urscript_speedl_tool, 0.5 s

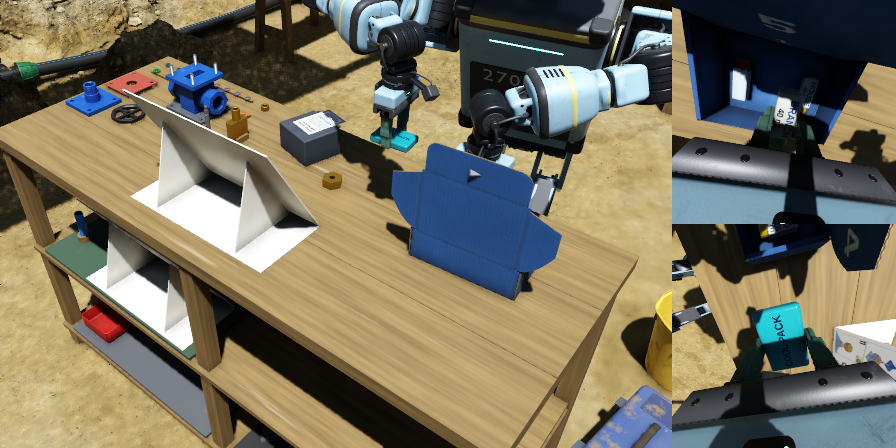R 127 722 1184, 0 100 1, -55 0 -83, 56. L 289 803 1053, 1 100 0, -83 1 56, 27. Base. Camera 924, 0 63 78, 100 -1 0

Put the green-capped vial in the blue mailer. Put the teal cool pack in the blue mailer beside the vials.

speedl(in_tool([0.000, 0.000, 0.000, 0.00, 0.00, 0.00]), a=5) # right
rq_move(135) # right
speedl(in_tool([0.000, 0.000, 0.000, 0.00, 0.00, 0.00]), a=5) # left
rq_move(200) # left
set_base([0.013, 0.061, -0.012])
